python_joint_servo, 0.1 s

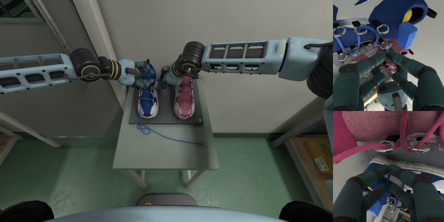R joints 101 24 -111 92 -102 43 75, 591 5 939, 44 36 -82, -89 7 -44, 0, tips 18 -6 130, 19 6 130, -19 9 131, -19 -10 131. L joints 105 54 -114 112 -91 23 42, 559 73 992, 47 -64 -61, 78 -3 63, 11, tips 19 14 131, 19 -14 131, -19 -14 131, -19 14 131. Torso joints 681. Base. Head 0 55. Camera 142 0 1370, 56 0 -83, 0 -100 0
right.servo_j([1.766, 0.427, -1.946, 1.610, -1.772, 0.746, 1.305])
right.gripper.move(0.000)
right.move_thumb(0.018, -0.006, 0.130)
right.move_index(0.019, 0.006, 0.130)
right.move_middle(-0.019, 0.009, 0.131)
right.move_ring(-0.019, -0.010, 0.131)
left.servo_j([1.831, 0.938, -1.993, 1.949, -1.580, 0.399, 0.737])
left.gripper.move(0.011)
left.move_thumb(0.019, 0.014, 0.131)
left.move_index(0.019, -0.014, 0.131)
left.move_middle(-0.019, -0.014, 0.131)
left.move_ring(-0.019, 0.014, 0.131)
torso.move(0.681)
base.move(0.000, 0.000, 0.000)
head.move(0.001, 0.959)

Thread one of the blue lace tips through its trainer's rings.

right.servo_j([1.730, 0.451, -1.960, 1.626, -1.884, 0.628, 1.243])
right.move_thumb(0.018, -0.001, 0.129)
right.move_index(0.019, -0.002, 0.127)
right.move_middle(-0.019, -0.002, 0.127)
right.move_ring(-0.019, 0.001, 0.127)
left.servo_j([1.711, 0.936, -1.935, 1.881, -1.381, 0.339, 0.504])
left.gripper.move(0.012)
